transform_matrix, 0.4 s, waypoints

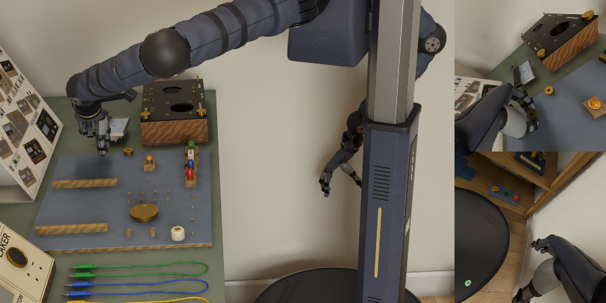R 70 -264 533, -33 -3 -94, 94 7 -33, 96, tips 15 -12 123, 21 106 124, 4 106 125, -13 107 122, -28 104 102. L 511 335 873, 0 0 -100, -47 88 0, 16, tips 16 -32 124, 24 -63 125, 6 -64 125, -10 -40 62, -21 -39 56. Base. Camera -462 1712 1658, 38 -82 -44, -91 -41 -4
right matrix: -0.079 0.940 -0.333 0.070 0.997 0.075 -0.027 -0.264 -0.001 -0.334 -0.942 0.533; gripper: 0.096; thumb: 0.015 -0.012 0.123; index: 0.021 0.106 0.124; middle: 0.004 0.106 0.125; ring: -0.013 0.107 0.122; little: -0.028 0.104 0.102
left matrix: -0.882 -0.471 0.003 0.511 -0.471 0.882 -0.001 0.335 -0.002 -0.003 -1.000 0.873; gripper: 0.016; thumb: 0.016 -0.032 0.124; index: 0.024 -0.063 0.125; middle: 0.006 -0.064 0.125; ring: -0.010 -0.040 0.062; little: -0.021 -0.039 0.056
base: 0.000 0.000 0.000

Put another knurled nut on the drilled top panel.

right matrix: -0.079 0.939 -0.333 0.070 0.997 0.075 -0.027 -0.264 0.000 -0.334 -0.942 0.533
left matrix: -0.755 -0.655 -0.002 0.532 -0.655 0.755 -0.005 0.238 0.005 -0.003 -1.000 0.898; gripper: 0.001; thumb: 0.016 -0.050 0.118; index: 0.022 -0.053 0.122; middle: 0.006 -0.054 0.121; ring: -0.009 -0.040 0.057; little: -0.021 -0.040 0.053
